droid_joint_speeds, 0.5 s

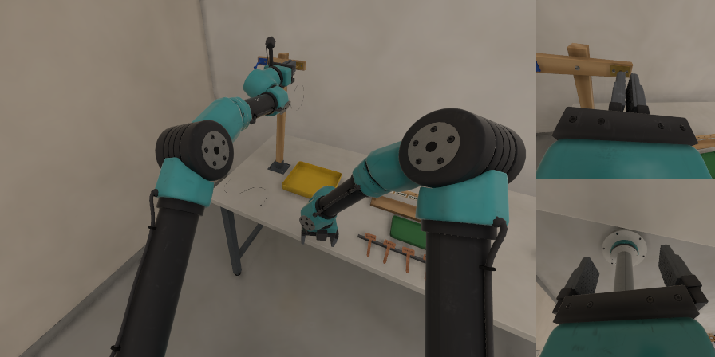R joints -16 42 121 -43 29 55, 551 -118 62, 0 0 -100, 0 -100 0, 94. L joints -18 53 53 -46 -19 25, 937 19 544, 85 -50 14, -50 -86 -3, 6. Head 6 39. Camera 55 9 732, 77 8 -63, 11 -99 0

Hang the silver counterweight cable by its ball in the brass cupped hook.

[0.00, 0.00, 0.00, 0.00, 0.00, 0.00, 0.00, 0.00, 0.00, -0.01, -0.03, -0.01, 0.03, 0.74, 0.00, 0.00]
